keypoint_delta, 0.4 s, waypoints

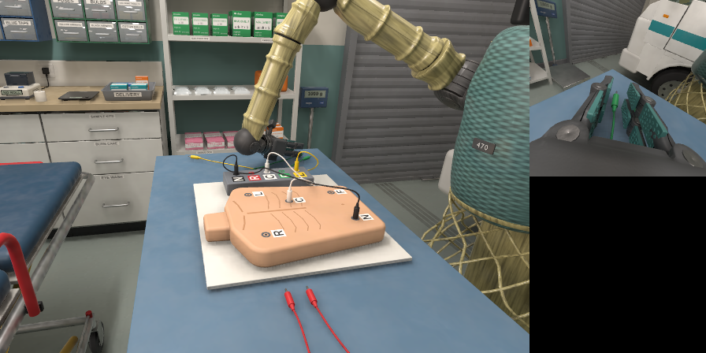R 121 400 1176, 72 29 63, 66 0 -75, 26. Base. Camera 435, 1 40 92, 100 -3 0

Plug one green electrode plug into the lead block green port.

R508509505500500501500500501
